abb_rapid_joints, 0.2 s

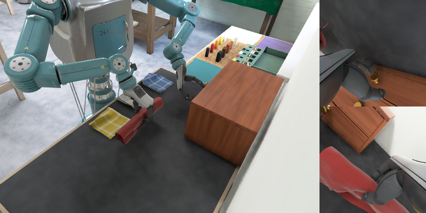R joints 71 51 -74 115 39 -73 63, 527 -205 85, 0 0 -100, 100 5 0, 23, tips 14 21 125, 20 59 126, 4 60 127. L joints 80 30 -99 102 14 -56 -32, 601 87 76, 93 26 -27, -4 79 62, 50, tips 15 -14 124, 21 -79 125, 4 -80 125. Torso joints 276. Base. Camera 926 -669 687, -43 61 -67, 78 62 6
T_ROB_R: MoveAbsJ [70.8,50.6,-74.3,114.5,39.2,-73.0,62.9], vmax, fine, tool0;
T_ROB_R: g_MoveTo 23.0;
T_ROB_R: Set_thumb [13.9,21.0,125.0];
T_ROB_R: Set_index [20.0,58.6,125.7];
T_ROB_R: Set_middle [3.6,59.6,126.6];
T_ROB_L: MoveAbsJ [79.8,29.5,-99.1,102.3,13.7,-55.6,-31.8], vmax, fine, tool0;
T_ROB_L: g_MoveTo 49.8;
T_ROB_L: Set_thumb [14.9,-14.4,124.4];
T_ROB_L: Set_index [21.1,-78.9,125.0];
T_ROB_L: Set_middle [3.8,-79.5,125.4];
Set_torso [276.3];
Set_base [0.0,0.0,0.0];

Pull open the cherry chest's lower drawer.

T_ROB_R: MoveAbsJ [70.7,55.4,-73.9,113.4,41.6,-68.5,59.2], vmax, fine, tool0;
T_ROB_R: g_MoveTo 8.2;
T_ROB_R: Set_thumb [16.3,46.8,118.2];
T_ROB_R: Set_index [19.8,44.0,120.1];
T_ROB_R: Set_middle [4.8,50.6,122.7];
T_ROB_L: MoveAbsJ [78.9,26.4,-98.9,99.1,13.2,-55.4,-31.6], vmax, fine, tool0;
T_ROB_L: Set_thumb [15.0,-14.5,124.4];
T_ROB_L: Set_middle [3.9,-79.1,125.4];
